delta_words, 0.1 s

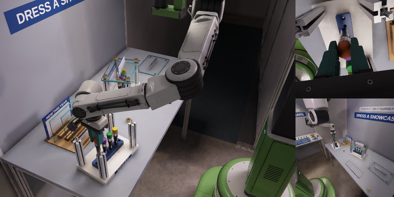R -191 743 697, 0 100 0, -84 0 54, 23. Base. Camera 906, 1 61 79, 100 -1 0

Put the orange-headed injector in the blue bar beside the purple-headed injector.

R down 9 away 1 tipaway 0 close 23 B500500500
